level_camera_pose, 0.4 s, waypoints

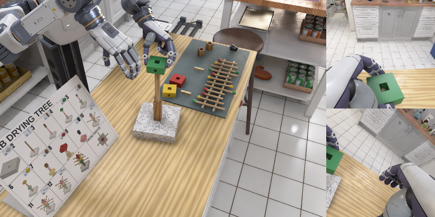R -117 501 678, -1 100 1, 91 1 -42, 80, tips 15 -1 124, 21 95 125, 4 94 125, -12 95 122, -28 94 107. L -16 566 789, -12 78 -61, -98 0 20, 54, tips 16 -12 124, 24 -81 125, 6 -81 125, -10 -43 56, -22 -42 51. Base. Camera 882, 0 70 71, 100 -1 0
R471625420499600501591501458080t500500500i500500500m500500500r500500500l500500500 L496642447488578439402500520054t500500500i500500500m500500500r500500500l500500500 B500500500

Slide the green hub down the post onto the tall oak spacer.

R471625420499600501591501458081t501500499r500499500l500501500 L496666449488577438402501519040t500485498i499508499m500507498l501501501
